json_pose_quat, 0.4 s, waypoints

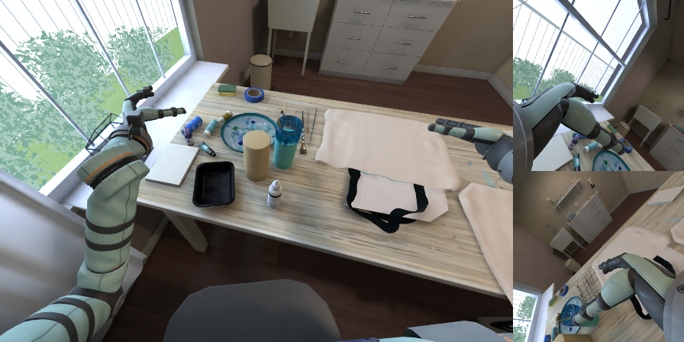R 378 -380 387, 77 61 -19, 52 -76 -39, 81, tips 13 -10 103, 18 89 104, 3 90 105. L 516 157 378, 78 -60 -18, -63 -77 -14, 81, tips 13 10 103, 18 -89 104, 3 -89 105. Camera 116 -8 632, 60 -6 -80, -9 -100 1
{"right": {"position": [0.378, -0.380, 0.387], "rotation": [0.327, -0.765, -0.104, -0.544], "gripper": 0.081, "thumb": [0.013, -0.010, 0.103], "index": [0.018, 0.089, 0.104], "middle": [0.003, 0.090, 0.105]}, "left": {"position": [0.516, 0.157, 0.378], "rotation": [0.164, 0.707, -0.299, 0.620], "gripper": 0.081, "thumb": [0.013, 0.010, 0.103], "index": [0.018, -0.089, 0.104], "middle": [0.003, -0.089, 0.105]}}

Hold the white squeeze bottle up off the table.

{"right": {"position": [0.384, -0.375, 0.387], "rotation": [0.322, -0.763, -0.131, -0.545]}, "left": {"position": [0.514, 0.147, 0.363], "rotation": [0.167, 0.717, -0.308, 0.603], "gripper": 0.070, "thumb": [0.013, 0.002, 0.104], "index": [0.018, -0.078, 0.105], "middle": [0.003, -0.077, 0.105]}}
